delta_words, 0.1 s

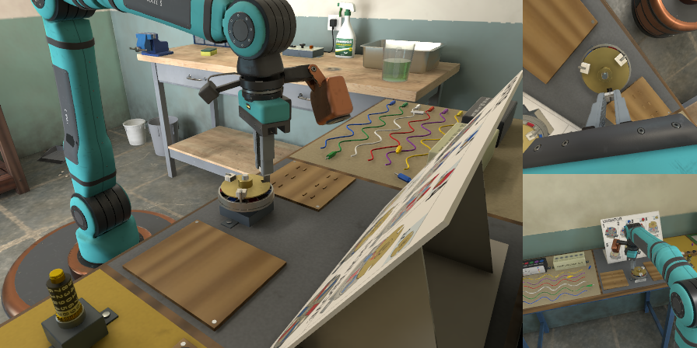R -3 281 594, 0 100 0, -37 0 93, 15. Camera 371, -1 45 89, 100 3 0

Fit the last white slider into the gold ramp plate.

R left 1 down 4 close 6
